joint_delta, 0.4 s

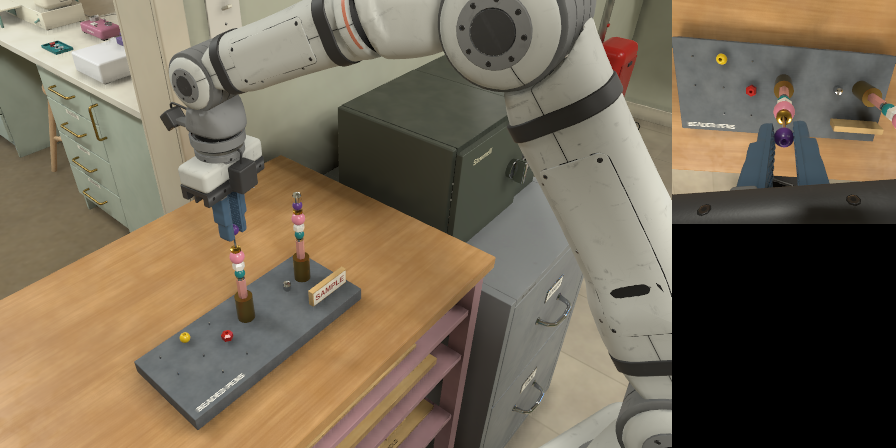R joints -27 29 86 0 65 -1, 576 259 203, 0 -1 -100, 47 -88 1, 15. Torso joints 488. Camera -66 443 688, 71 -38 -60, -49 -87 -2

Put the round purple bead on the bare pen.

R502508518503471497496
